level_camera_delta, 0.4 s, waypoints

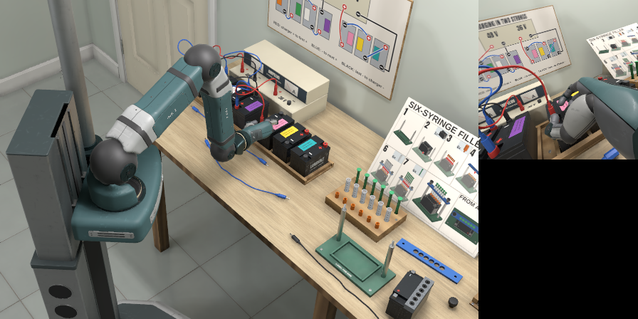R 96 1335 1608, 7 41 91, 98 -18 0, 12, tips 19 28 106, 18 66 107, 7 43 69. Base. Camera 2226, 1 68 73, 100 -2 0

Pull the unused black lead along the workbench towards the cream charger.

R481466424462496488501t499500500i499500500m500500505 B500500501
